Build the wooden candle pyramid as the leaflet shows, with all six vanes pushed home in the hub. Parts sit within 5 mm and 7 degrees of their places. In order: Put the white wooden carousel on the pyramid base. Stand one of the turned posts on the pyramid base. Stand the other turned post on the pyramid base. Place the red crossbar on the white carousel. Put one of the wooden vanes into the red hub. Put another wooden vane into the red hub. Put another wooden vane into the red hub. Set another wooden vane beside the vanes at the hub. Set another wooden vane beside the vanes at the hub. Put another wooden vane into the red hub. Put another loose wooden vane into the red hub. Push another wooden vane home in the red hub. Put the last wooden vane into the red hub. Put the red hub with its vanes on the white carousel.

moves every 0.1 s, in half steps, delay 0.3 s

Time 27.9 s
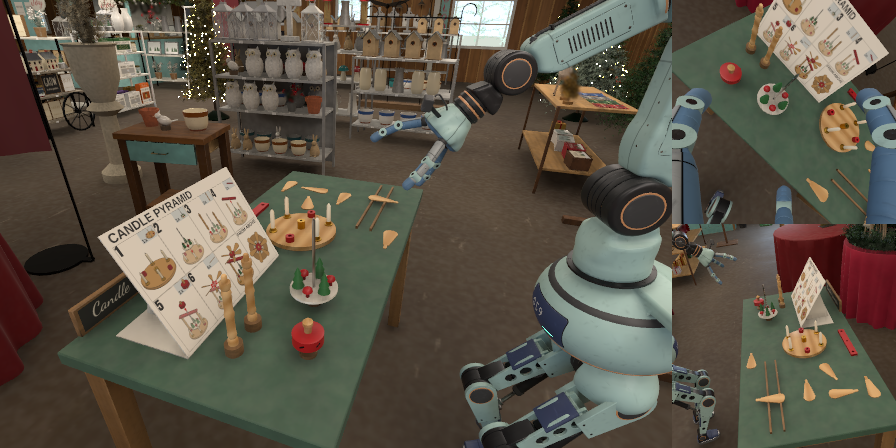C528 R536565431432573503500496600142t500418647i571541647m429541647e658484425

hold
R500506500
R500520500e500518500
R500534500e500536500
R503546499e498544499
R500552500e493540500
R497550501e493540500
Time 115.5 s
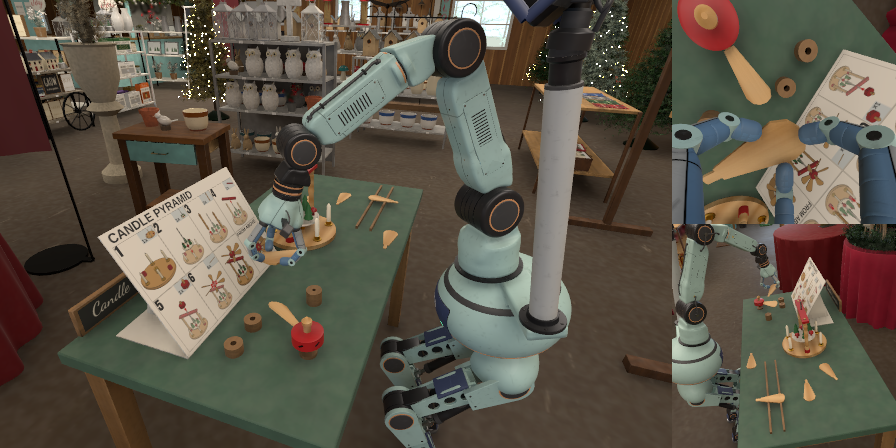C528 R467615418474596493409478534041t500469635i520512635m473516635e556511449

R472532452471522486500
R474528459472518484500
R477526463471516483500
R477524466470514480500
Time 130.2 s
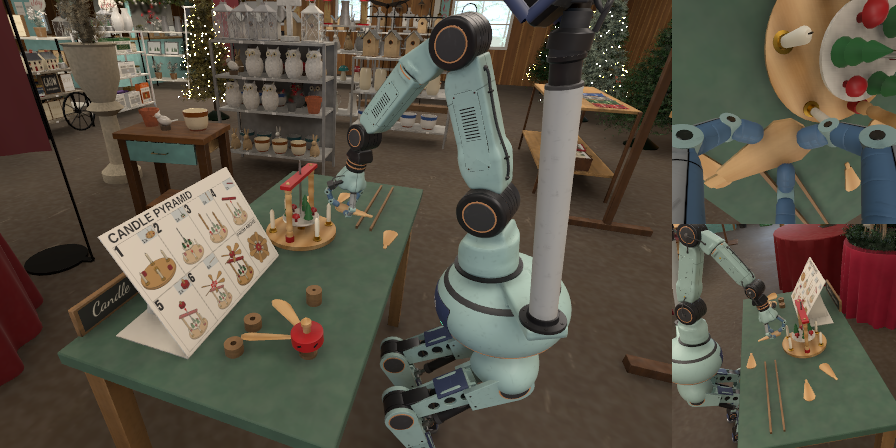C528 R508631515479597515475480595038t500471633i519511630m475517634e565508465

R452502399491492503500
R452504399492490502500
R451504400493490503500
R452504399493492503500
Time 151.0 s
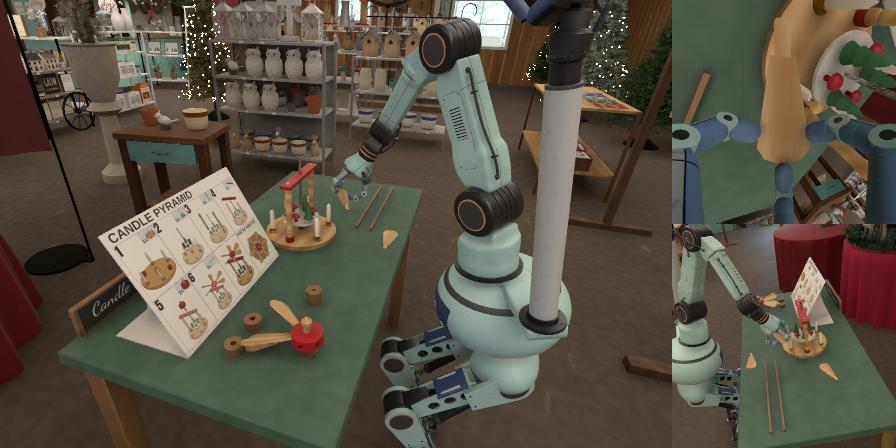C528 R507626536449586507417449523044t500468633i526515633m475514632e563511478

R476506392500470500500t500518489i480485485m519487487
R474508394498470499500
R472508395498470499500t500520489i479484484m520487486
R469508395498468499500
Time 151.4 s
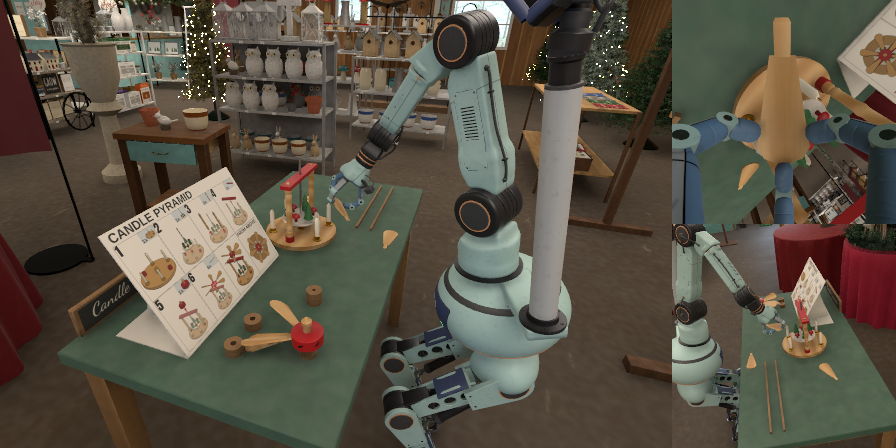C528 R502624513447585498415447503044t500468633i526515633m475514633e568507466

R467508394498468499500t500520488i477483483m521486485
R466508396498470499500
R465508397497470501500t500522487i476482482m522485484
R462508398499470502500t500522486i476482481m523485483
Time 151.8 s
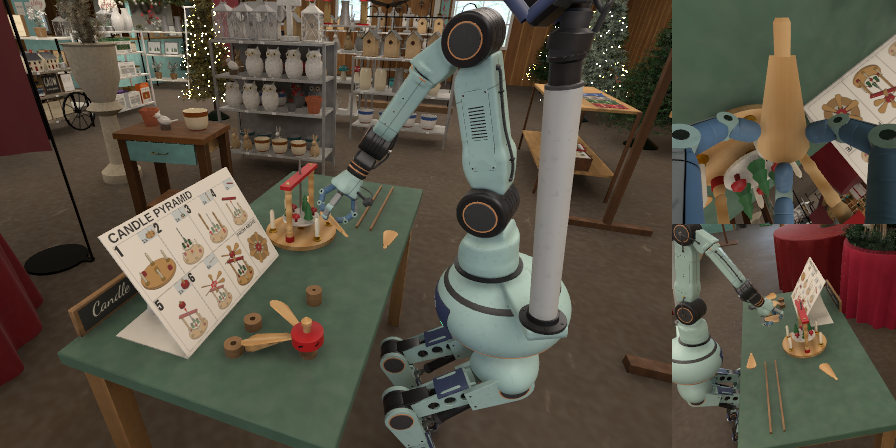C528 R496626489449585487416448483044t500468633i526515633m475514633e570506460

R461508397499468502500
R459510396498468499500t500523485i475482479m524485482
R456510396498468496500
R455508398496470495500
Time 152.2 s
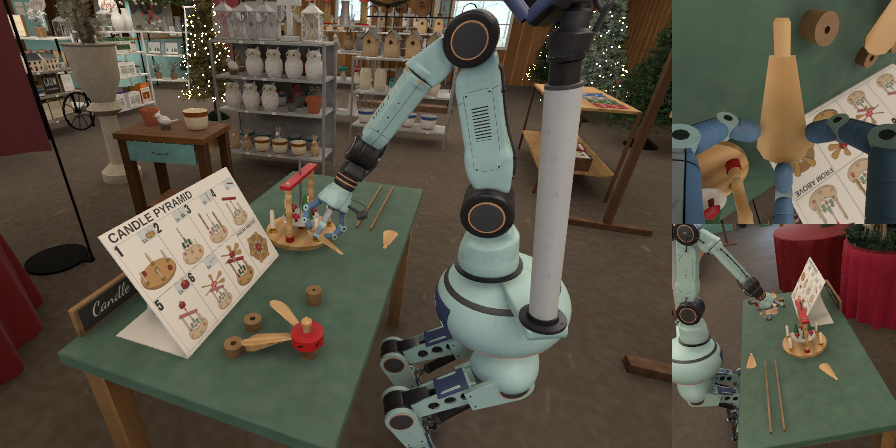C528 R489628466453585476422448466044t500468634i526515633m475514633e569507459

R454506400496470495500
R451508400497468493500
R449508399498468492500
R447508400497468491500
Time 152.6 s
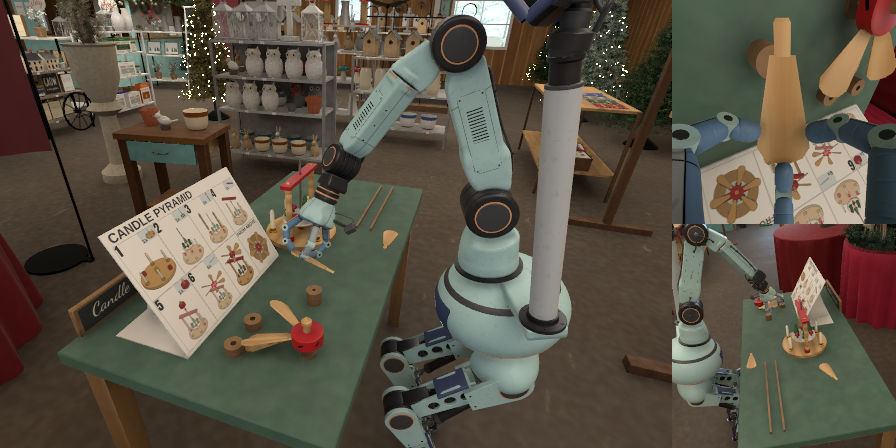C528 R481630444463586465430449449044t500468634i526515633m475514633e561509458

R447508400496468492500
R446510401496468492500i475481480m523485483
R446510401494468491500
R443510405493468493500
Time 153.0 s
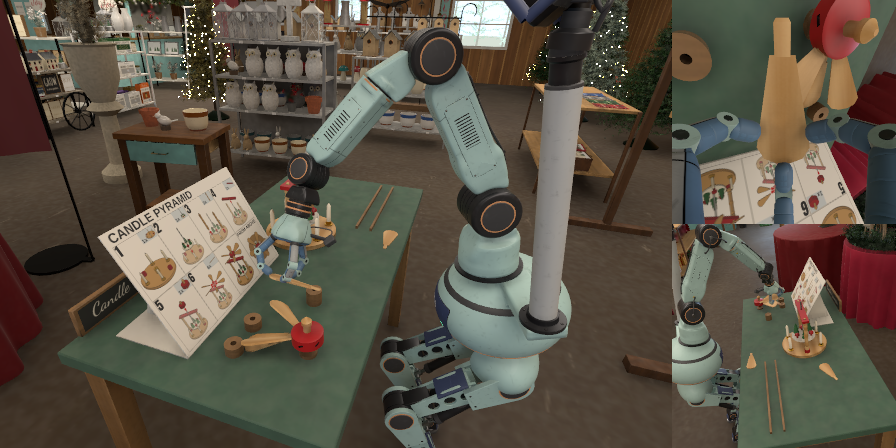C528 R472631424476587458440453436044t500468634i526515633m475514633e549515455

R444510407492470494500
R452510420492474497500
R464510438492480497500
R479516462494488498500
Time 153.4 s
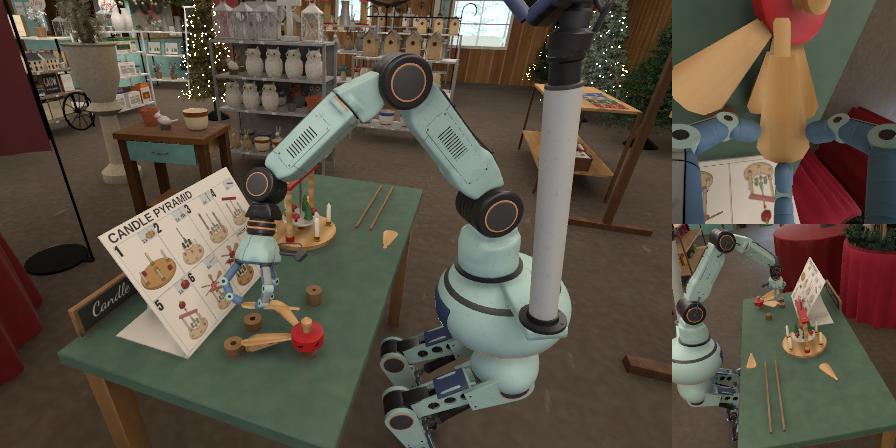C528 R461633403492587451454454424044t500468634i526515633m475514633e533526448

R493526481497494501500
R504530493
R510532499t500524484i476481480m523485484
R512532503
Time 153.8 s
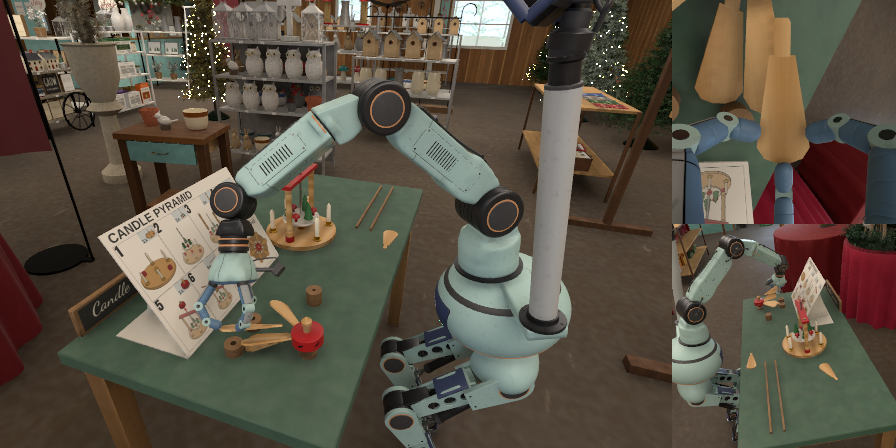C528 R453636388503585447465451420044t500468634i526515633m475514633e523537442

R509530504
R505518503
R502506501
hold
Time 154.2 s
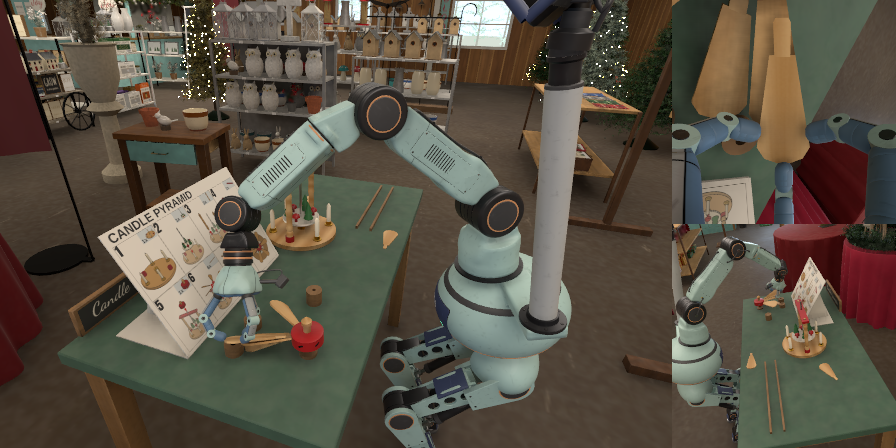C528 R455643388503585447466451420044t500468634i526515633m475514633e521539441

hold
R500502500501502503500
R501502503502504504500
R502502501505504503500
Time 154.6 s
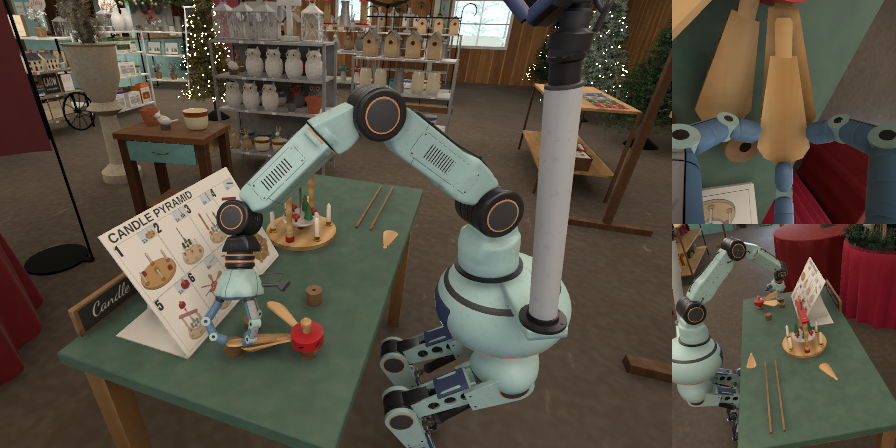C528 R456645388503585447466451420044t500469633i526516633m475514634e521540441

R503504502505504503500
R506504502
R506500502
R507500500
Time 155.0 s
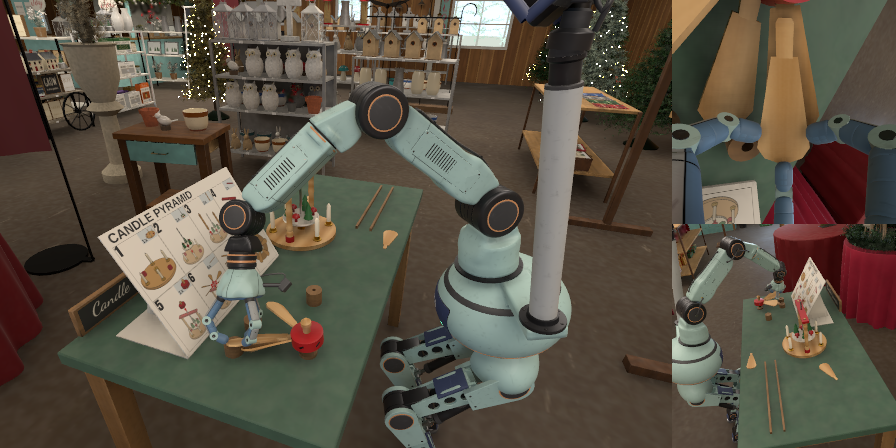C528 R456645389500586449465452420044t500469633i526516633m475514634e522539441

R507498500499500504500
R507492500499500509500t500522485i477479480m523485482
R509486501501500513500
R510484499500500514500
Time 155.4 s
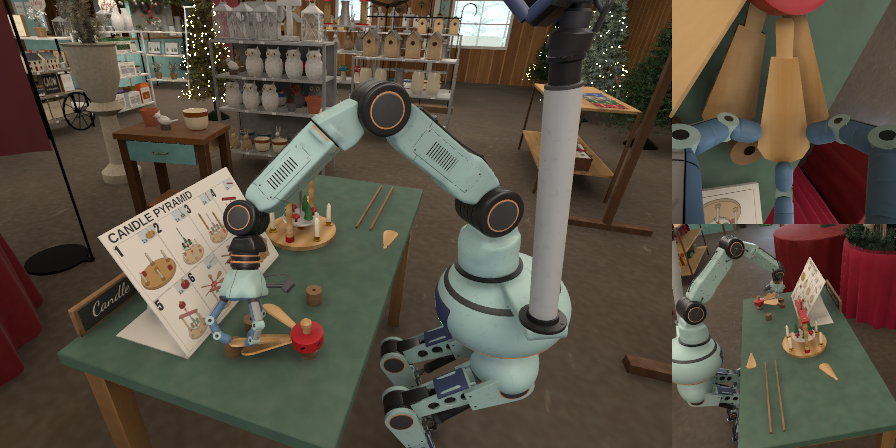C528 R457645389500586449464452420044t500469633i526516633m475514634e523538441

R513486499500500514500
hold
R507500500501500503500
hold
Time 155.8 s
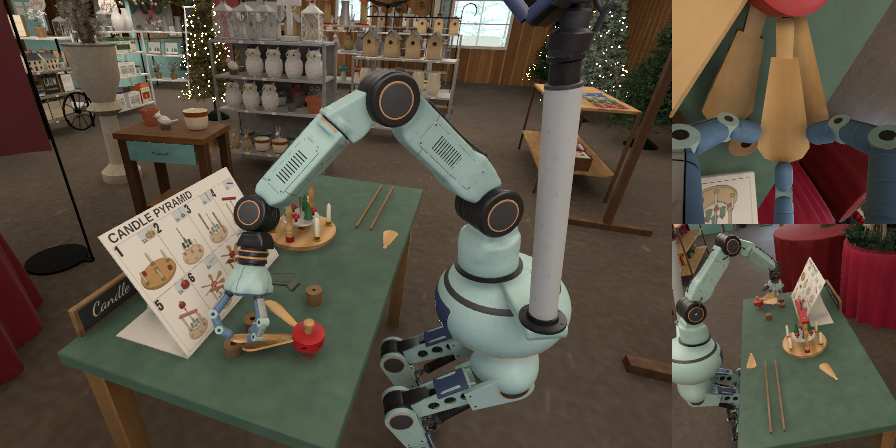C528 R458642389492586449468450420044t500469633i525516633m475514634e527533442

hold
R508504506499508502500
R509504511497514505500
R512504511498510503500i477477480
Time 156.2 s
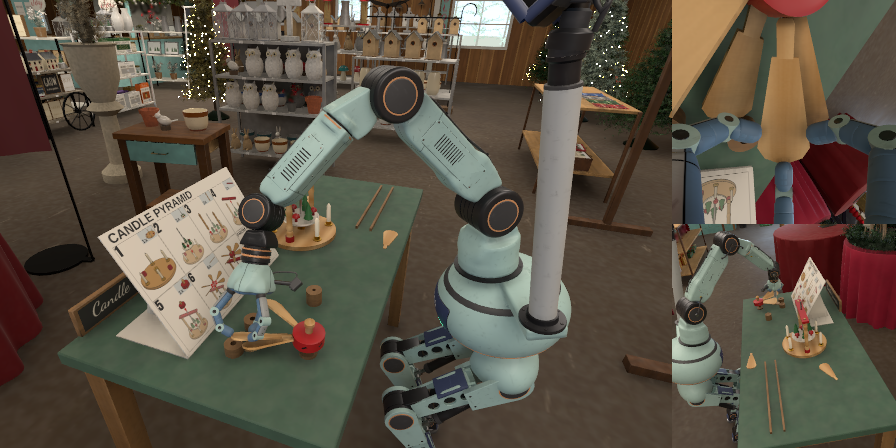C528 R458641389489585449470448420044t500469633i525516633m475514634e528531442

R517506504
R520506499
R523506498t500520488i474482479m527485476
R524504499
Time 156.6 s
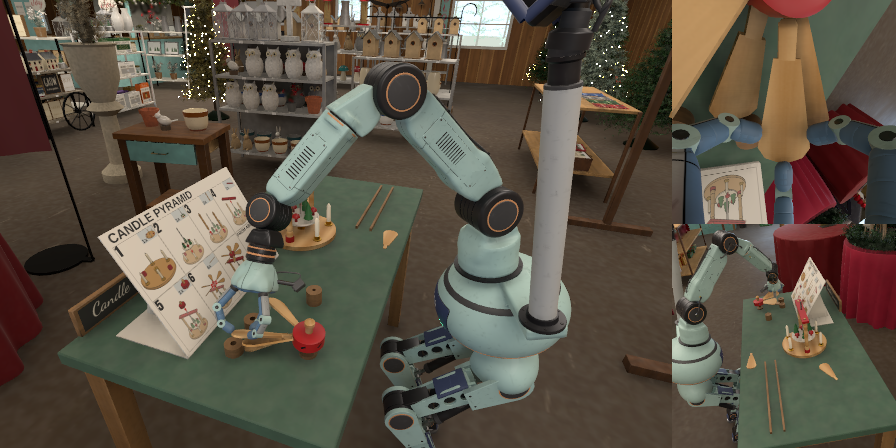C528 R458642391483584449466447422044t500470632i525517633m474514635e530530443

R526504501
R526504501
R526504501
R524504499
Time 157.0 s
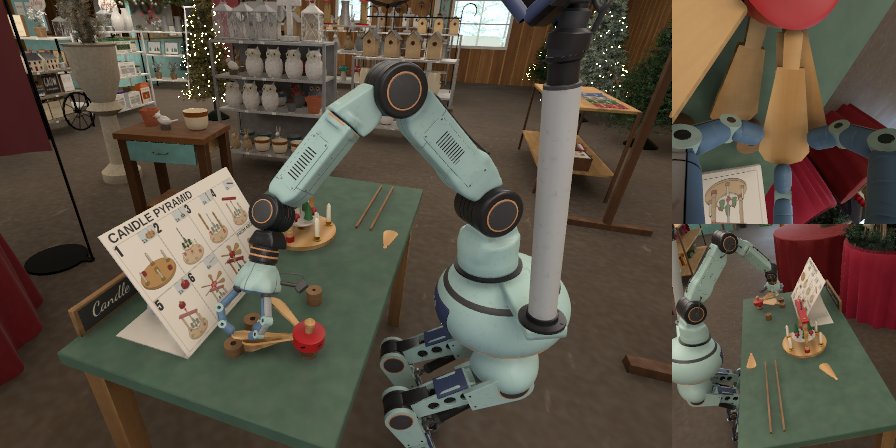C528 R460642391483584449466447423045t500471632i521520632m469516636e530529443

Rt500518490i481479481m535482473
hold
hold
R516504498499500497500
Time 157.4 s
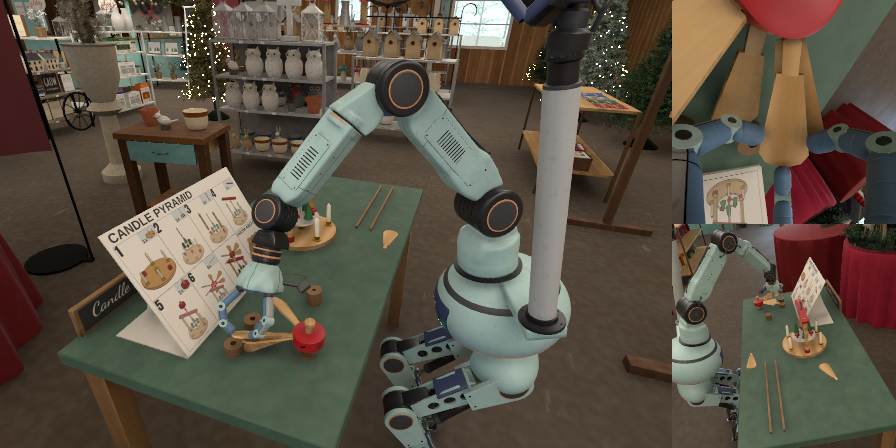C528 R461642391482584449466446423046t500472631i518521632m467517636e531528443

R508502498
R493498496
R482496495
R481496497
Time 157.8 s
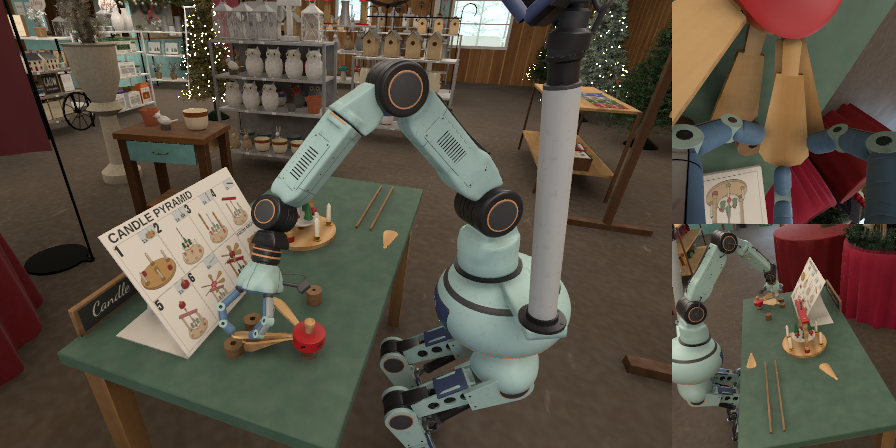C528 R461642391483584449466446423046t500472632i518521631m467517636e531529443

Rt500521486i478480480m527486479
Ri479479480m522489484
Rt500522485i495481496m502499505
R501502498500498500500t500520486i504485504m493505512
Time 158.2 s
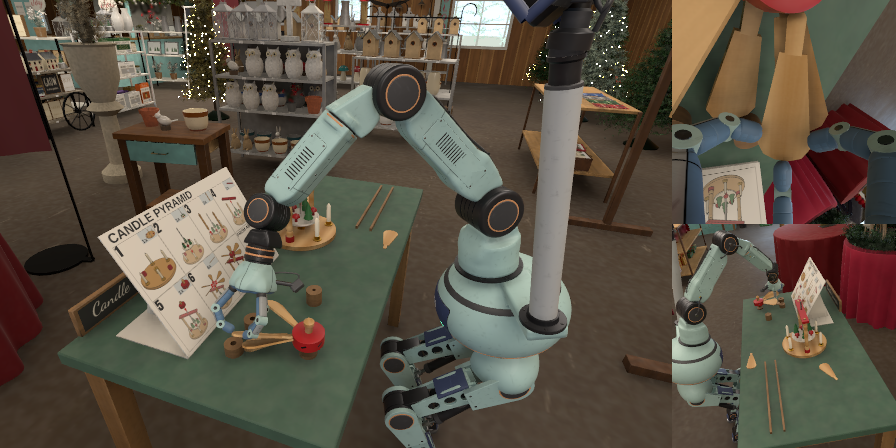C528 R458641391484585449466447422029t500470634i514520628m488506624e529530443

R501504496503492502500t500518487i508486506m491506511
R501504491507484504500i506484503m495503504
R501504488507480504500t500511491i504486500m496503501
R499506490508478503500t500505496i500489498m496502501
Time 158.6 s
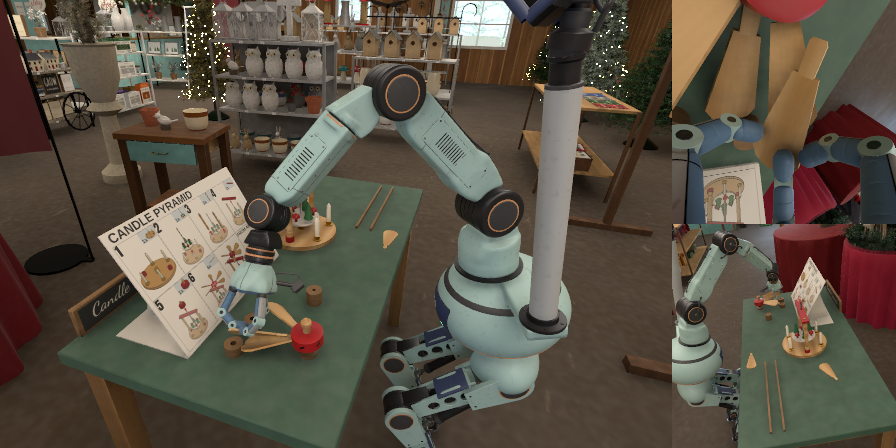C528 R458642390484585449467447422021t500471634i509519626m494503623e529530442

R501506491509478504500t500505498i495491496m498501501
R501506488508480506500i493494496
R502506489507480504500t500511497i489493496m505497499
R502506489508480503500
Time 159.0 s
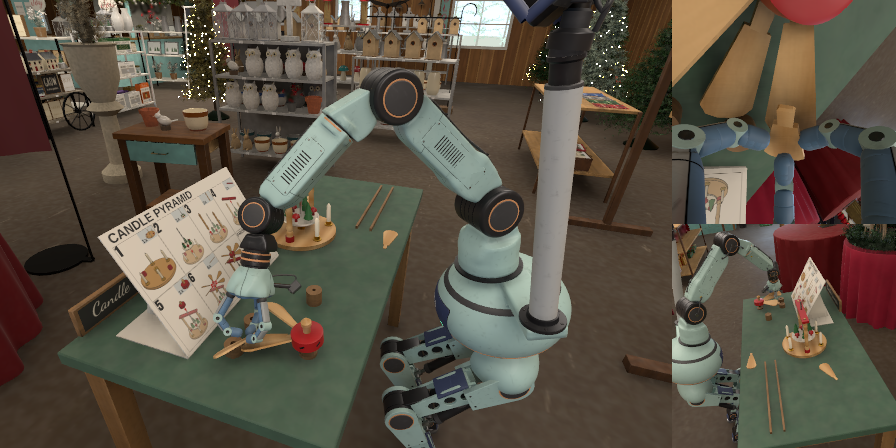C528 R458643388488587451479450416022t500477629i518512631m489506626e528532441

R502506489509480504500t500512495m505497499
R501506488508480506500t500512494i496491498
R500504493505488503500t500512493i497490498m502499500
hold
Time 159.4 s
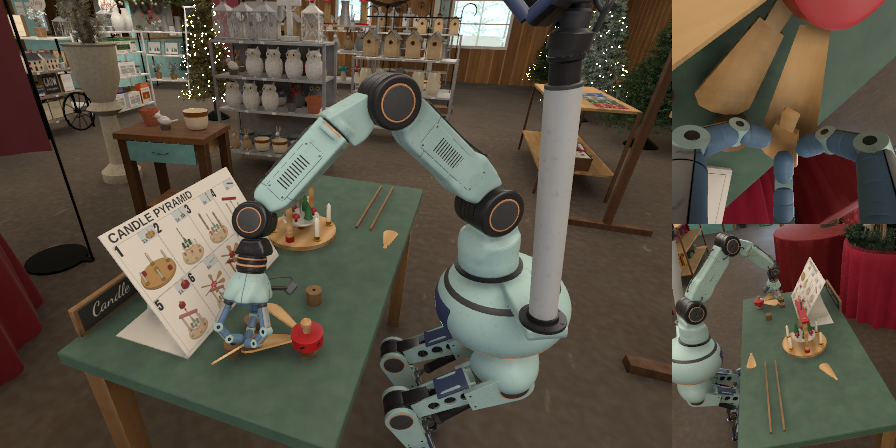C528 R459644386493590456496456410016t500478632i510514630m492504626e527534439

hold
hold
R494484513503502499500t500506496i498495498
R487466530506504502500t500500499i499500500
R476458554512508503500t500498500i502501500m498501500
